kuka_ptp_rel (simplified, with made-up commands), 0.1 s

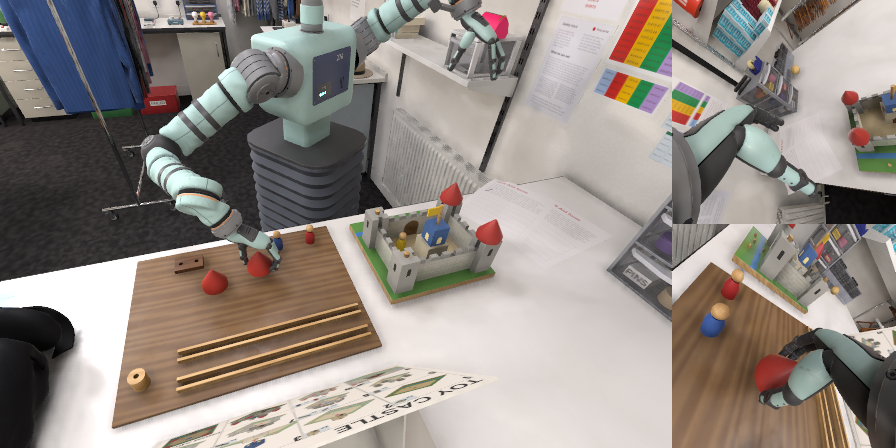R joints -32 52 36 110 109 -84 -16, 250 -515 1011, 0 0 -100, 90 44 0, 49, tips 12 6 104, 18 67 105, 4 68 105. L joints 126 42 -86 92 121 -96 106, 467 -6 1355, 0 0 -100, -100 0 0, 81, tips 13 10 103, 18 -89 104, 3 -90 105. Torso joints 379. Base. Camera 666 -845 1567, -42 64 -65, 82 57 4

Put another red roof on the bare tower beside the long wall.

R: PTP_REL {A1 2.93, A2 2.73, A3 -2.34, A4 0.16, A5 0.52, A6 -0.17, A7 2.20}
R: GRIP(34.9)
